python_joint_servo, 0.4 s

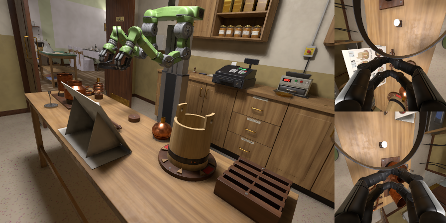R joints -13 -16 77 63 35 -121 52, 577 -110 327, 45 -1 -89, 89 0 45, 0, tips 17 -3 145, 18 6 145, -18 3 145, -18 -6 145. L joints -13 -9 63 75 40 -129 56, 577 113 326, 45 1 -89, -89 0 -45, 0, tips 18 3 145, 18 -6 145, -18 -4 146, -18 4 145. Torso joints 775. Base. Camera 1199 1122 484, -70 -62 -35, -69 72 11
right.servo_j([-0.230, -0.277, 1.349, 1.092, 0.610, -2.107, 0.914])
right.gripper.move(0.000)
right.move_thumb(0.017, -0.003, 0.145)
right.move_index(0.018, 0.006, 0.145)
right.move_middle(-0.018, 0.003, 0.145)
right.move_ring(-0.018, -0.006, 0.145)
left.servo_j([-0.223, -0.158, 1.106, 1.302, 0.692, -2.243, 0.984])
left.gripper.move(0.000)
left.move_thumb(0.018, 0.003, 0.145)
left.move_index(0.018, -0.006, 0.145)
left.move_middle(-0.018, -0.004, 0.146)
left.move_ring(-0.018, 0.004, 0.145)
torso.move(0.775)
base.move(0.000, 0.000, 0.000)

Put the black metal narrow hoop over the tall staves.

right.servo_j([-0.242, -0.271, 1.347, 1.088, 0.608, -2.104, 0.920])
right.move_thumb(0.019, 0.028, 0.123)
right.move_index(0.018, -0.038, 0.109)
right.move_middle(-0.018, -0.041, 0.108)
right.move_ring(-0.018, 0.037, 0.110)
left.servo_j([-0.218, -0.158, 1.107, 1.303, 0.705, -2.239, 0.977])
left.move_thumb(0.019, -0.028, 0.122)
left.move_index(0.018, 0.038, 0.108)
left.move_middle(-0.018, 0.040, 0.108)
left.move_ring(-0.018, -0.039, 0.108)
base.move(0.002, 0.021, 0.000)
